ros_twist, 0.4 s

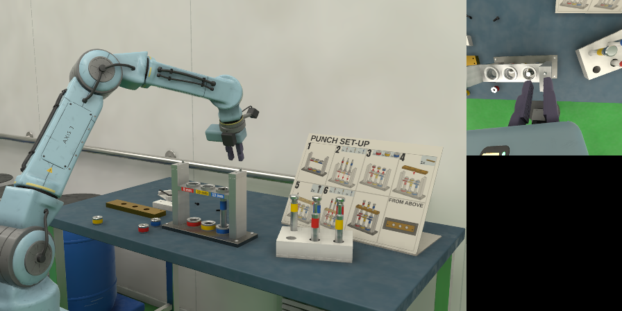R 660 -107 240, 40 8 -91, 17 -99 -1, 18. Base. Camera -463 -901 497, 80 58 -18, 59 -81 0

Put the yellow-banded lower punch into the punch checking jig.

twist: {linear: {x: 0.015, y: -0.234, z: -0.027}, angular: {x: 0.01, y: -0.15, z: -0.17}}
gripper: {position: 0.018}
cmd_vel: {linear: {x: 0.000, y: 0.000}, angular: {z: 0.000}}
